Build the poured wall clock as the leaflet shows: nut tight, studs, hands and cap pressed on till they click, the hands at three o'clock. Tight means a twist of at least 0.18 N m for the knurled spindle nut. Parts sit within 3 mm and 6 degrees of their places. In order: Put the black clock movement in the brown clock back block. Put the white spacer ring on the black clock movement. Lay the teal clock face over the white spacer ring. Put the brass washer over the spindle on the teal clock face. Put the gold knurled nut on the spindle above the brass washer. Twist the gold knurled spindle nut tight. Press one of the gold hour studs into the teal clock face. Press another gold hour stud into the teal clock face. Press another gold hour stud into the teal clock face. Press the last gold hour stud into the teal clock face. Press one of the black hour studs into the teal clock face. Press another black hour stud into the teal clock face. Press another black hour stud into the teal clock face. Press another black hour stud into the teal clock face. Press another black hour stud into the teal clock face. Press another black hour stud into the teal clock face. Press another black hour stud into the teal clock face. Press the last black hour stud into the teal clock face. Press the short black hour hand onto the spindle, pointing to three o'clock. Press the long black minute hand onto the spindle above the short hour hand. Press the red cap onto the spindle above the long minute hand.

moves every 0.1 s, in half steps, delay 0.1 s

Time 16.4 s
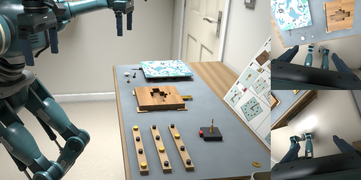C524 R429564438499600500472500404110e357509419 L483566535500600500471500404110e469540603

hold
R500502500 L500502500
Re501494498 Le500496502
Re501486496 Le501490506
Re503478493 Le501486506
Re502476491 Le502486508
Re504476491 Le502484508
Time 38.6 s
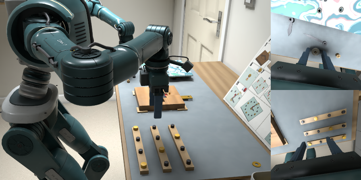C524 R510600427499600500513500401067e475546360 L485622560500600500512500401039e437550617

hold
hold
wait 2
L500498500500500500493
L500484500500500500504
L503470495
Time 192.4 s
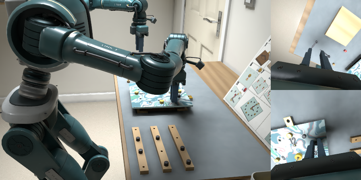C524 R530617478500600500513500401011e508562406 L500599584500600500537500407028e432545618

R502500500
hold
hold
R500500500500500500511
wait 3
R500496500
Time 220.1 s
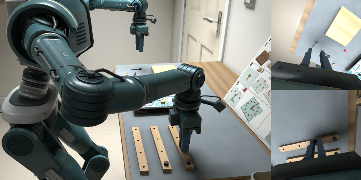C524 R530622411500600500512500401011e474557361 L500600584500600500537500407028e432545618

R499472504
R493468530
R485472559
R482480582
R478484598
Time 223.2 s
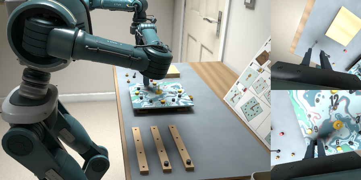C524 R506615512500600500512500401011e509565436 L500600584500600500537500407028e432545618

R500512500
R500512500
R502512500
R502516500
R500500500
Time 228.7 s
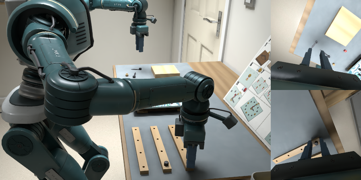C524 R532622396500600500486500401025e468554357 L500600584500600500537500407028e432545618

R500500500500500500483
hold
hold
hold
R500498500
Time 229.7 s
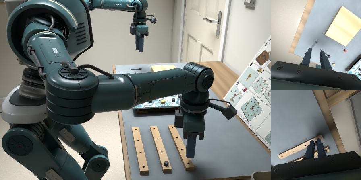C524 R531616400500600500487500401011e469554357 L500599584500600500537500407028e432545618

R497482601500494500500
R497488608500492500500e559512540
R495490608500492500500e562510547
R495492608500494500500e561510551
R497494608500494500500
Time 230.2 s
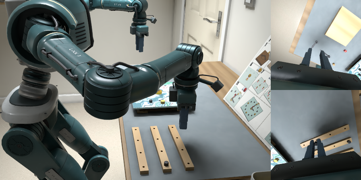C524 R530612428500600500494500400011e483557367 L500600584500600500537500407028e432545618

R497494608500494500500
R495496608500494502500
R497496608502492501500
R497498608502492500500
R495498608500494500500
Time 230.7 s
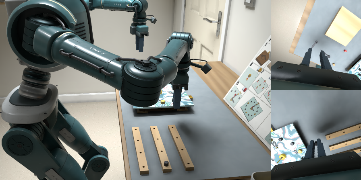C524 R529611457500600500500500400011e499560386 L500600584500600500537500407028e432544618

R495498610500494500500
R497500610502492500500
R497500608502492500500
R496502606500494500500
R497504608500494498500
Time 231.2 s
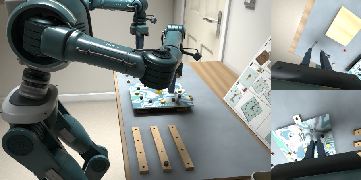C524 R528610487499600500506500400011e509561411 L500600584500600500537500407028e432544618

R497506608501492498500
R495508602502492500500
R496512581
R499514556502498500500
R500510527
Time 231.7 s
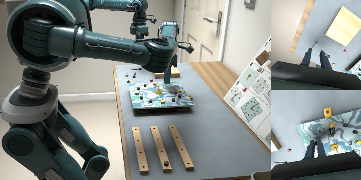C524 R527613512499600500511500401011e510561438 L500600584500600500537500407028e432544618

hold
hold
hold
hold
R500504498
R500508498
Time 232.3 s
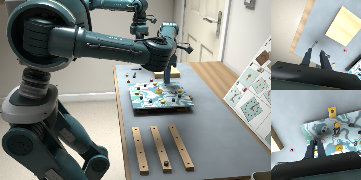C524 R527614514500600500512500401011e510561441 L500600584500600500537500407028e432544618

R500510498
R500510500
R500512500
R500512500
R500512500
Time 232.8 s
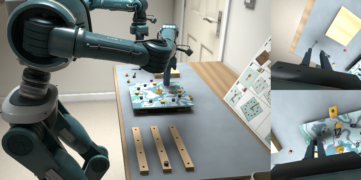C524 R527616514500600500512500401011e510562441 L500600584500600500537500407028e432544618

R500514500
R500518500
R500500500
hold
hold
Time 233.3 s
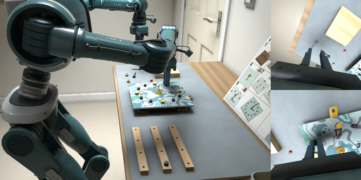C524 R527617514500600500512500401011e509562441 L500600584500600500537500407028e432544618

hold
hold
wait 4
R500500498500498500511
hold
R500500500
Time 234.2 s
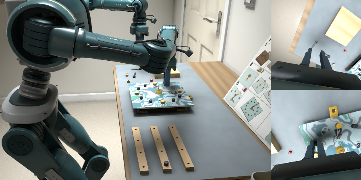C524 R527617514500600500512500401014e509562441 L500600584500600500537500407028e432544618

hold
R500490500
R500474500
R498468482
R495472452
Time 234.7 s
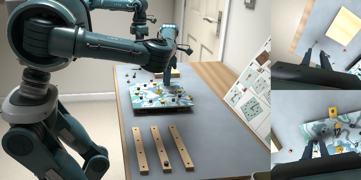C524 R527614514500600500513500401022e510561440 L500600584500600500537500407028e432544618

R494482421
R493492401
R491498393
R490500389
R490500389498500500504
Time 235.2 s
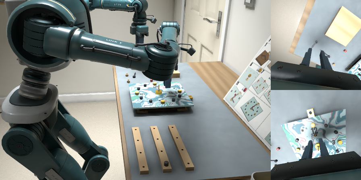C524 R525610490500600501513501401022e510560413 L500600584500600500537500407028e432544618

R491502391
R491504391
R490504389
R490506389
R489506392
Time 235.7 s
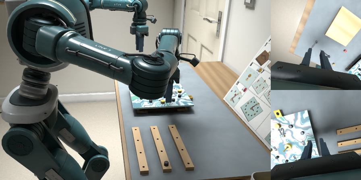C524 R523610463500600500513500401026e502559390 L500600584500600500537500407028e432544618

R491506391
R491506391500500500503
R491508391
R491508391498500500496
R491510391
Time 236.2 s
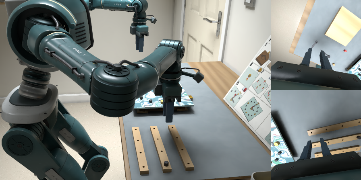C524 R520612433500600501513501401029e484556367 L500600584500600500537500407028e432544618

R491512391
R491512391
R491514393
R493516407
R494518432500500498504
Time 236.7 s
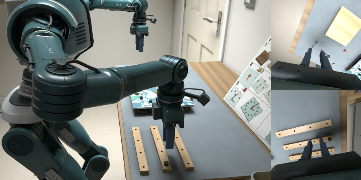C524 R517616401500600500513500401025e459549353 L500600584500600500537500407028e432544618

R499516459
R500508482
R499502496498500500497
hold
hold
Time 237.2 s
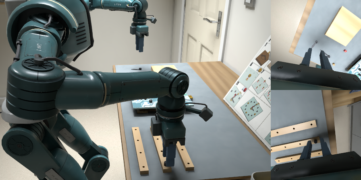C524 R517618394500600500513500401026e456548352 L500600584500600500537500407028e432544618

hold
hold
R500504500
R500510500
R500516500
R500518502
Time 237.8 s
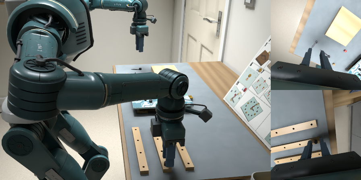C524 R517620394500600499513499401026e456549352 L500600584500600500537500407028e432544618

R500514500
hold
hold
R500498500502500500483
hold
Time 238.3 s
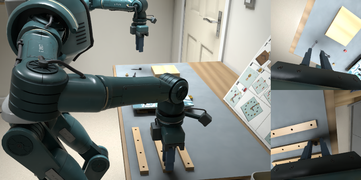C524 R517622394500600500513500401026e457549352 L500600584500600500537500407028e432544618

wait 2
R500500500500500500496
hold
R500498500
R500486500
R501472506
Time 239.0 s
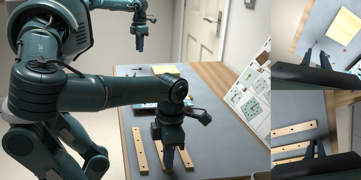C524 R517621394500600500513500401010e456549352 L500600584500600500537500407028e432544618

R505468530
R509470557
R515476581
R517482597
R518486603500500502500e581520540
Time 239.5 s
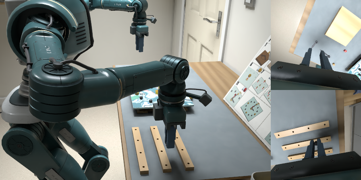C524 R519614408501600500513500401010e463551354 L500600584500600500537500407028e432544618

R516490603e583514548
R516492603e581518555
R517494605
R518494605
R518494605
